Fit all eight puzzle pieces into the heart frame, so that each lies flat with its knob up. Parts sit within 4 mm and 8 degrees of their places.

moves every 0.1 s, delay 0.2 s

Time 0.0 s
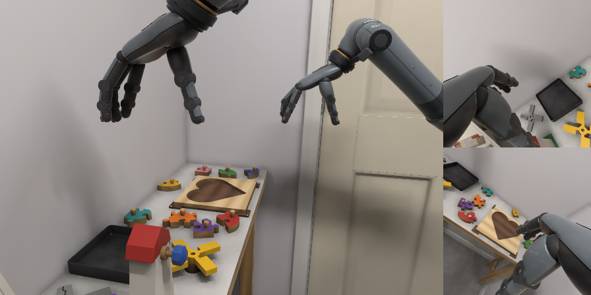C516 R550537451500600500404500528096t517487622i529606624m506607625r482607621e641545429 L471520367500600500596500473096t517513622i529394623m506393625r482393621e509480273

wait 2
Rr501490501
Rr504458495
Rr505437468
Rr504447448
Rr501475453
hold
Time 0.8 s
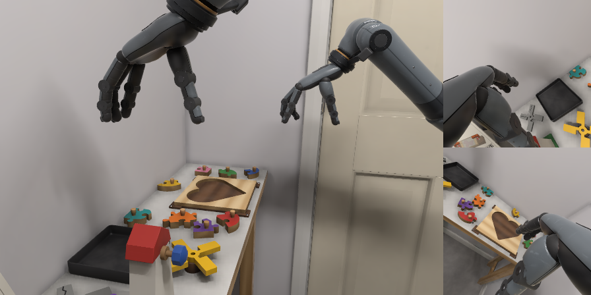C516 R550537451500600500404500528096t517487622i529606624m506607625r487552605e641545429 L471520367501600500596499473096t517513622i529394623m506393625r482393621e509480273

Rr500500492
Rr500500497
R497501496500499500500t500506502i499494501m500494500 L506500495500501500500
R491503490500498500500t500511502i499489501m500488500 L515499489500503500500
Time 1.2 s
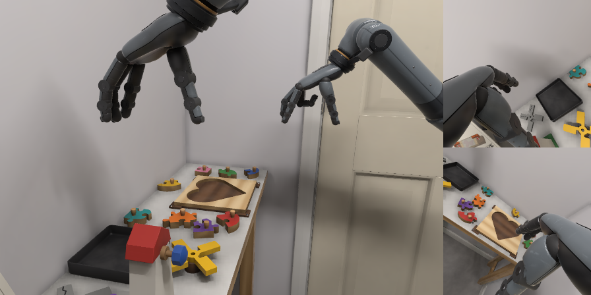C516 R550537451500600500404500528096t517487622i529606624m506607625r487540568e641545429 L471520367501600500596499473096t517513622i529394623m506393625r482393621e509480273

R483507479500496500500t500512502i499489501m500488500 L530498479500507500500
R474510469500494500500t500512500i499488500m500488500 L545497468500511500500
R468513462500493500500t500510500i499488500m500488500 L553496461500512500500
R464514459500492500500t500509500i499489500m500488500 L555496460500512499500
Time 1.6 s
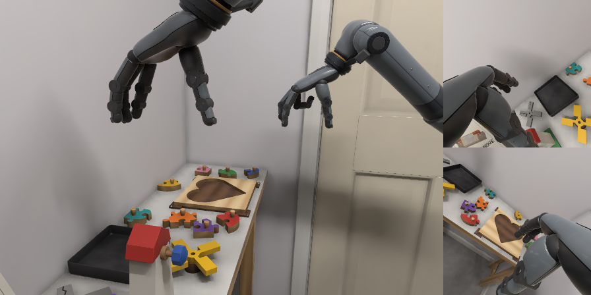C516 R544539445500600500403500523080t517498624i528595625m506595625r487540567e638544431 L480519361500600500594500466096t517513622i529394623m506393625r482393621e510479261

R463515457500491501500t500511500i499489500m500488500 L547497466500511499500
R462516457500491501500t500510500i499489500m500488500 L534499476499508499500
R462516457500491501500t500509500i499488500m500488500 L519499487499505499500
R461516458499491501500t500509500i499495500m500495500 L507500495499502499500
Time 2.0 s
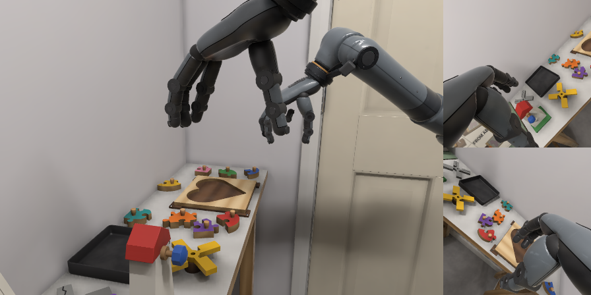C516 R528545427501600500401501511054t517510624i527580625m506581625r487540567e629538437 L501518345499600501587501451096t517513622i529394623m506393625r482393621e514478243

R463515459499492501500t500509500i499494500m500495500
R466514461500492501500t500502499i500497499m500497499
R472511468500493501500t501512497i499490498m500490498r500500498
R480507477499495501500t500503500i500499500m500498500r500500501
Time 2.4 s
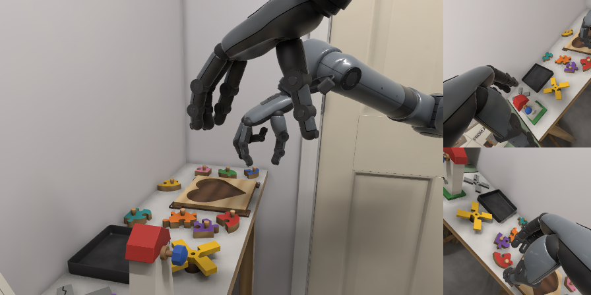C516 R512552410501600500400501499034t517521624i526571625m506572625r487540567e614532441 L504518343500600500586500449096t517513622i529394623m506393625r482393621e514478242

R488504487t500509499i500497500m500498500r500500499
Rt499497501i500504501m500503501r500500501
Rt499498500
hold
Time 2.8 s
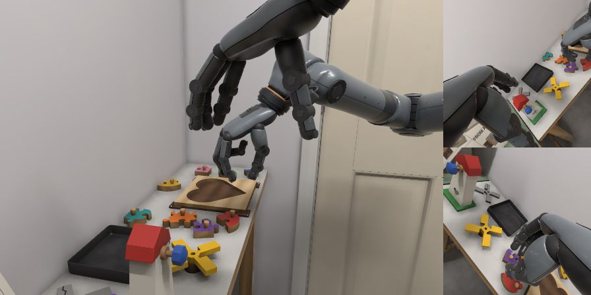C516 R504555402501600500400501493022t517528623i525566624m506567624r487540566e606534441 L504518343500600500586500449096t517513622i529394623m506393625r482393621e514478242

hold
R500498499 L500498500
R500492499e500491500 L500492500e501490500
R500483500e501482500 L501483500e501482500
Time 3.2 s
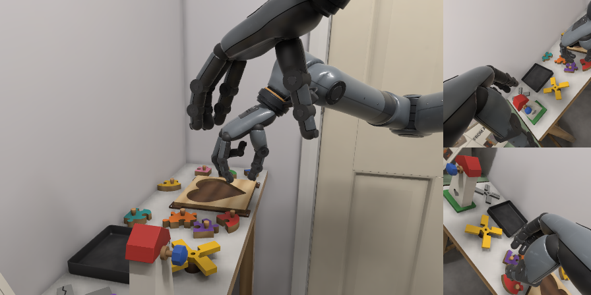C516 R504555402500600500400500493028t517525623i526569625m506569624r487540567e606534441 L504518343500600500586500449096t517513622i529394623m506393625r482393621e514478242

R500476500e500478500 L501476500e500478500
R501473500e499477500 L501473500e500477501
R500474500e499477500 L500474500e501477500
R500478500e500478500 L500478500e500479500
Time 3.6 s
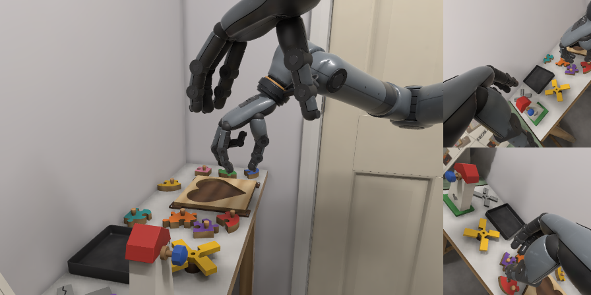C516 R504545402500600500400500493028t516525623i526569625m506569624r487540567e606525441 L504508343500600500586500449096t517513622i529394623m506393625r482393621e515470242

R500480500e501479500 L500480500e500479500
R500479500e501479500 L500479500e500478500
R500479500e500479500 L500478500e500478500
R500481500e501479500 L500480500e500479500
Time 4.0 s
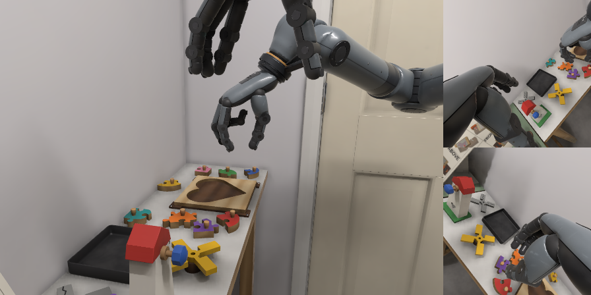C516 R504537402500600500400500493028t516525623i526569625m506569624r487540567e606516441 L504500343500600500586500449096t517513622i529394623m506393625r482393621e515460242

R500486500e502482500 L500486500e499482499
Le499490499
hold
hold
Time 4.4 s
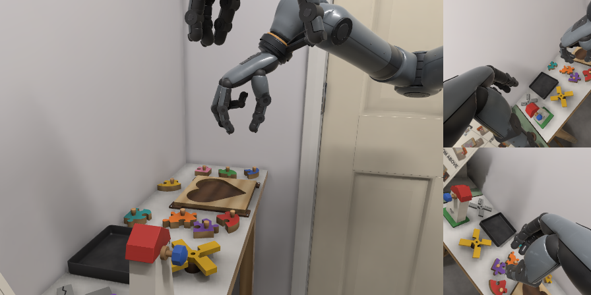C516 R504530402500600500400500493028t516525623i526569625m506569624r487540567e607508441 L504492343500600500586500449096t517513622i529394623m506393625r482393621e514453242

hold
hold
hold
B500500496
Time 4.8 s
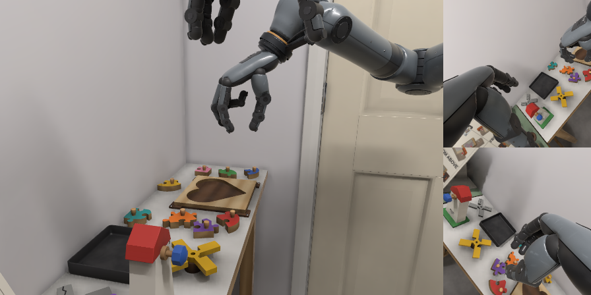C516 R504530402500600500400500493028t516525623i526569625m506569624r487540567e607508441 L504493343500600500586500449096t517513622i529394623m506393625r482393621e514453242

B500500488
B500500477
R501500501 B500500468
B500500460
B500500453
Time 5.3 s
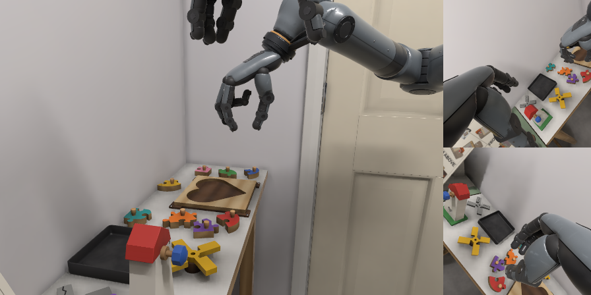C516 R508530406500600500400500497028t516525623i526569625m506569624r487540567e614508441 L505493347500600500584500445096t517513622i529394623m506393625r482393621e511453248

L501499501 B500500446
R501499500 B500500440
B500500434
R501500501 L501500500 B500500428
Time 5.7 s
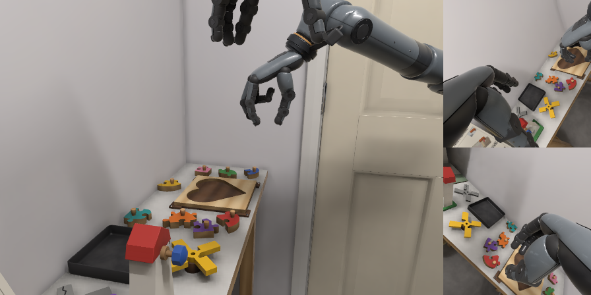C516 R523530420500600500401500512028t516525623i526569625m506569624r487540567e634508439 L512493363500600500575500434096t517513622i529394623m506393625r482393621e502453264

B500500424
L501500500 B500500420
B500500418
B500500415
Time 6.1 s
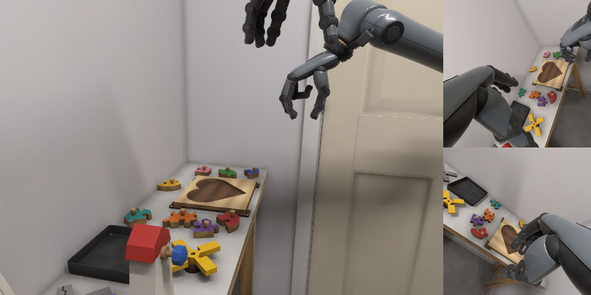C516 R548530437500600500405500533028t516525623i526569625m506569624r487540567e661508431 L525493383500600500559500419096t517513622i529394623m506393625r482393621e494453290

B500500414
B500500415
B500500417
B500500419
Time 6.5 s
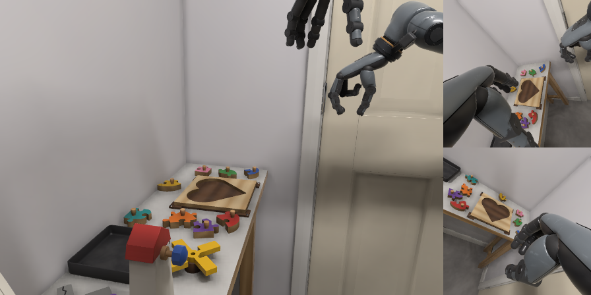C516 R585530450500600500418500558028t516525623i526569625m506569624r487540567e689508416 L548493405500600500535500406096t517513622i529394623m506393625r482393621e492453320

B500500423
B500500427
B500500433
B500500437
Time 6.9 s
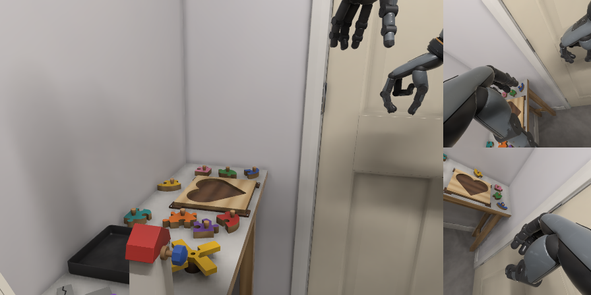C516 R614530453500600500432500573028t516525623i526569625m506569624r487540567e711508395 L568493416500600500515500401096t517513622i529394623m506393625r482393621e497453347

B500500445
B500500452
B500500460
B500500469
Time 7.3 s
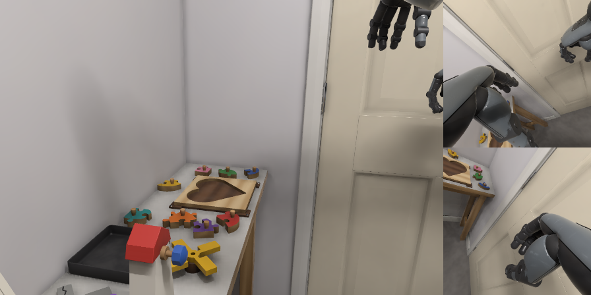C516 R641530450500600500447500585028t516525623i526569625m506569624r487540567e724508377 L589493423500600500495500400096t517513622i529394623m506393625r482393621e505453367

R498500500 L498500500 B500500477
B500500486
R498499500 L498500500
B501500504
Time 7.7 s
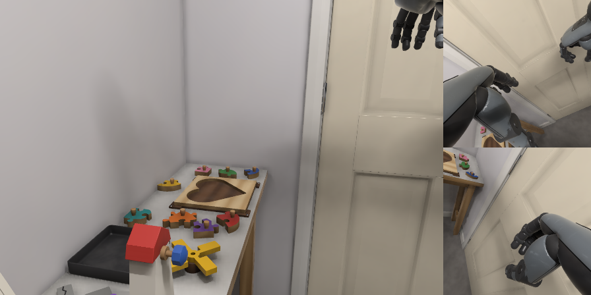C516 R651530448500600500453500588028t516525623i526569625m506569624r487540567e728508369 L597493424500600500488500401096t517513622i529394623m506393625r482393621e509453374

B504500514
B507500526
L498500501 B510500536
R498501502 B513500545
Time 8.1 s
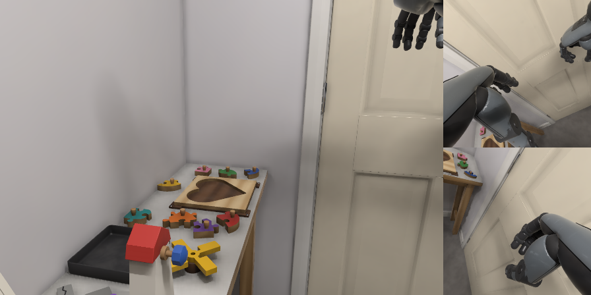C516 R648530449500600500452500588028t516525623i526569625m506569624r487540567e726508375 L595493424500600500490500401096t517513622i529394623m506393625r482393621e506453372

R498500501500499500500 B515501553
R498500500 B517501560
L499500499 B519501566
B521501571
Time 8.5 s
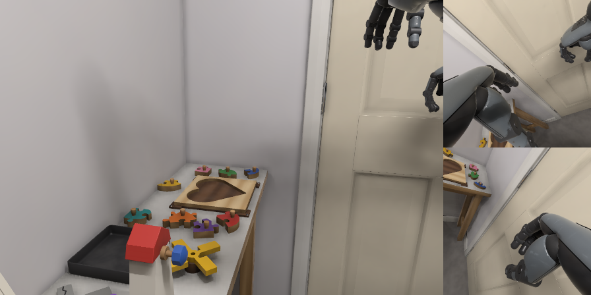C516 R627530459500600500440500580028t516525623i526569625m506569624r487540567e714508397 L578493427500600500504500400096t517513622i529394623m506393625r482393621e497453362

B523502577
B524502581
R498500500 L498500500 B524502582
B524502581
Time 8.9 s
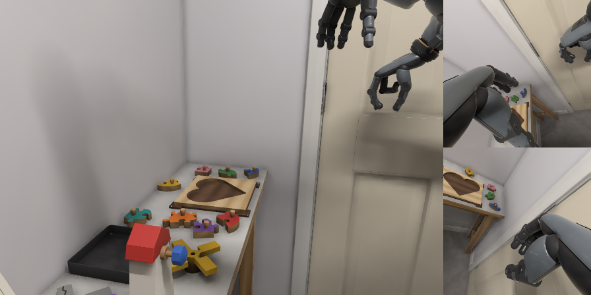C516 R593530467500600500424500565028t516525623i526569625m506569624r487540567e690509427 L552493425500600500525500403096t517513622i529394623m506393625r482393621e487453344

B524502581
B523502580
B522502577
B521502573
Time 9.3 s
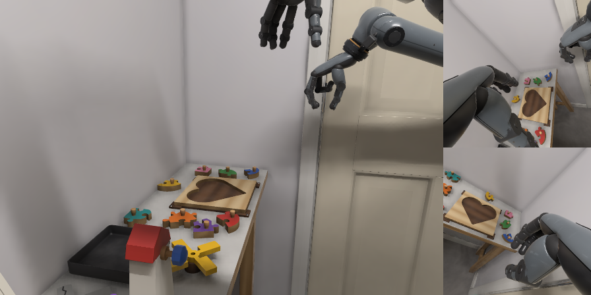C516 R553530468500600500410500544028t516525623i526569625m506569624r487540567e657509452 L524493417500600500548500412096t517513622i529394623m506393625r482393621e480453322

B520502567
B518501561
B516501553
R502499500 B514501546
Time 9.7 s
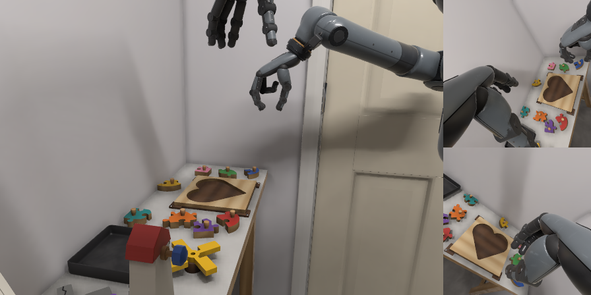C516 R516530459500600500402500522028t516525623i526569625m506569624r487540567e626509467 L499493403500600500567500426096t517513622i529394623m506393625r482393621e479453303

B511501538
L501500500 B508501528
L502500501 B506501518
R502500501 B503501508
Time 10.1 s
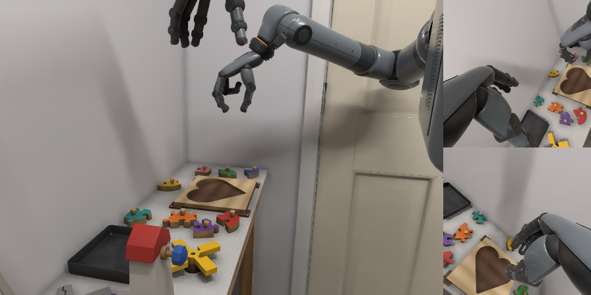C516 R500530453500600500401500511028t516525623i526569625m506569624r487540567e607508472 L489493395500600500575500433096t517513622i529394623m506393625r482393621e480453293

R502500502
hold
hold
hold
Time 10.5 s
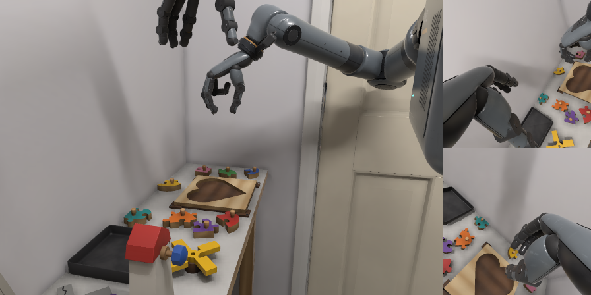C516 R497530451500600500400500509028t516525623i526569625m506569624r487540567e605508473 L487493393500600500576500435096t517513622i529394623m506393625r482393621e480453292

hold
R498507494500495500500 B500500500
R498516486500490500500
R496529476500482500500
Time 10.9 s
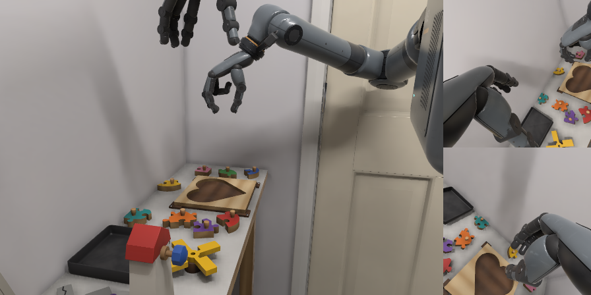C516 R497530451500600500400500509028t516525623i526569625m506569624r487540567e605509472 L487493393500600500576500435096t517513622i529394623m506393625r482393621e480453292

R494539468500475500500
R492545462500471500500
R491548458500469500500
R491550457500468501500
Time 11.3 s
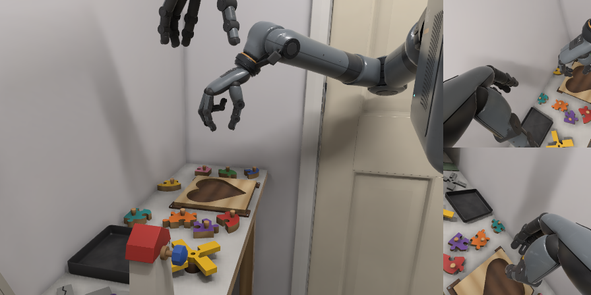C516 R495544440500600500402500479028t516525623i526569625m506569624r487540567e601515471 L487493393500600500576500435096t517513622i529394623m506393625r482393621e480453292

R492549458500468501500
R493547461500470500500
R493543464500472500500
R494532472499479500500
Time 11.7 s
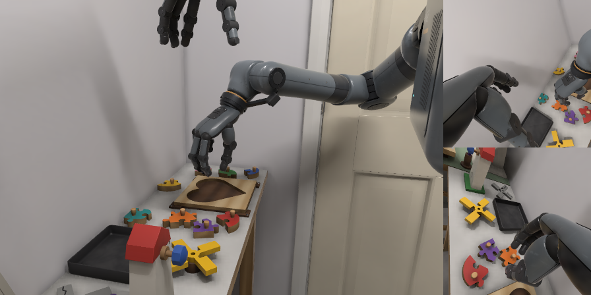C516 R491565422500600501423501437028t516525623i526569625m506569624r487540567e590524466 L487493393500600500576500435096t517513622i529394623m506393625r482393621e480453292

R496521481499486500500
R499510491500493501500
hold
hold
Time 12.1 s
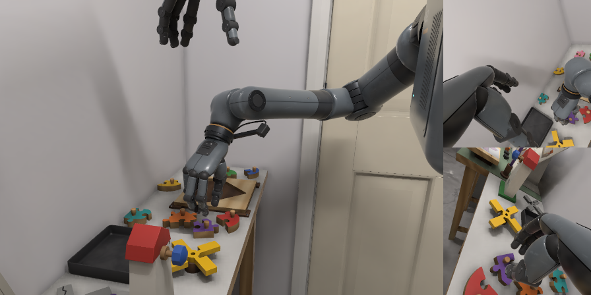C516 R488578412501600500443500418028t516525623i526569625m506569624r487540567e583528463 L487493393500600500576500435096t517513622i529394623m506393625r482393621e480453292

hold
R499508501500501500500t500502500i500497500m500498500
R498515501t500504500i500495500m500495500
R499516500499501499500
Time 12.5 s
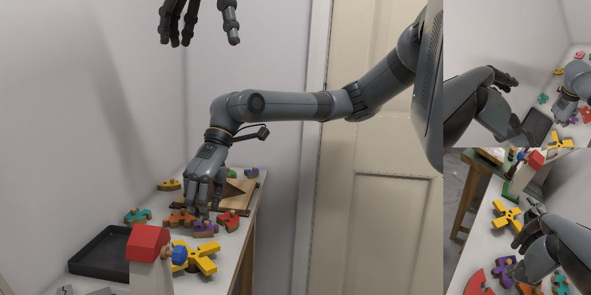C516 R488578412500600500443500417028t516525623i526569625m506569624r487540567e583528463 L487493393500600500576500435096t517513622i529394623m506393625r482393621e480453292

R500512500t500504500i500495500m500495500
R501507500500500500500i500495500m500495500
R500504500t500503500i500495500m500495500
Rt500503500i499495500m500495500
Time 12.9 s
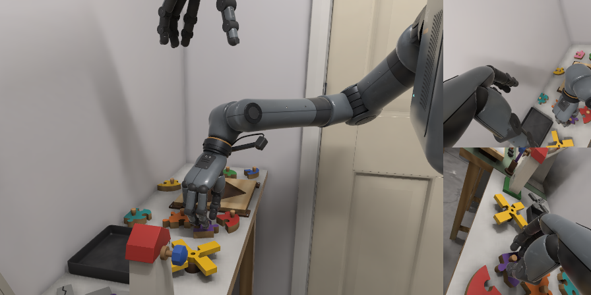C516 R488584412501600499443500418018t517529623i525563625m506563624r487540567e583530461 L487493393500600500576500435096t517513622i529394623m506393625r482393621e480453292

R500500500t500503500i499495500m500495500
Rt500503500i499494500m500495500
Rt500504501i499494500m500495500
Ri500495500m500495500
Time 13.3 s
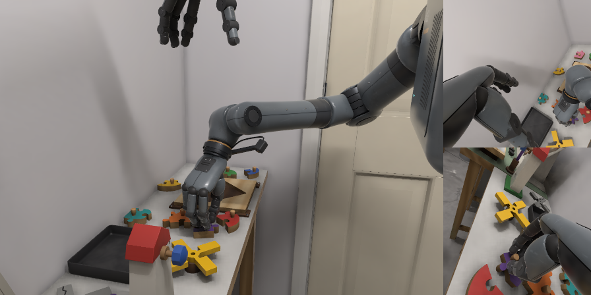C516 R488585412500600500443500418008t517532623i524557625m506557625r487540567e583530461 L487493393500600500576500435096t517513622i529394623m506393625r482393621e480453292

R500499500t500501499i500498499m500499499
R500496500t501506497i500497498m500498498r500500498
R500491500t501510496i500496497m500497497r500500497
R500485500t501509497i500496498
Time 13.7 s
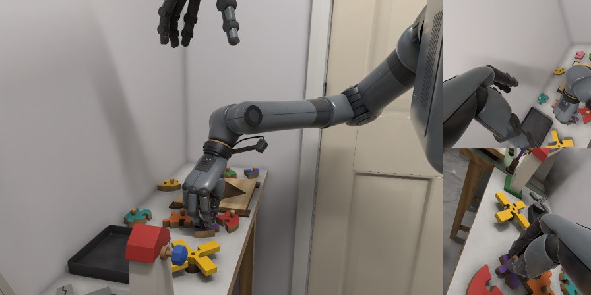C516 R488585412501600500443500418005t516533624i524554625m506554625r487540567e583530461 L487493393500600500576500435096t517513622i529394623m506393625r482393621e480453292

R500482500i500495499r500500497
R501487500m500496499r500500497
R500495500
Rr500500497
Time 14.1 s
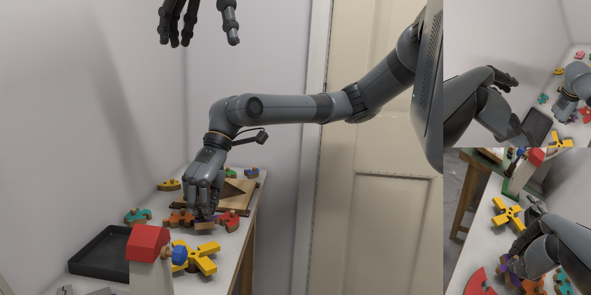C516 R488578412500600500443500418003t517535623i524554625m506554624r487540563e583528463 L487493393500600500576500435096t517513622i529394623m506393625r482393621e480453292

hold
R501498501
R502491508499498500500r500501497
R505485518499495500500
